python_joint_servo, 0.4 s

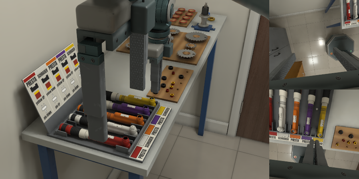R joints 108 18 -110 118 -81 70 -85, 477 -20 959, 0 -1 -100, 1 -100 1, 5. L joints 15 121 9 111 128 -99 23, 360 500 1252, 0 0 -100, 0 -100 0, 128. Torso joints 694. Base. Camera 179 886 1542, 32 -79 -53, -92 -38 1
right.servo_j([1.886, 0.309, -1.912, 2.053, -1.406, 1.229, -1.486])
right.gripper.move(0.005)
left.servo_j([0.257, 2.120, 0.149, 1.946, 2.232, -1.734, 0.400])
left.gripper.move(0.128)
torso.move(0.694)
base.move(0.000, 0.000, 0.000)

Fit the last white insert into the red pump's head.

right.servo_j([1.849, 0.035, -1.856, 1.789, -1.352, 1.249, -1.469])
right.gripper.move(0.003)
left.servo_j([0.258, 2.121, 0.149, 1.946, 2.234, -1.734, 0.401])
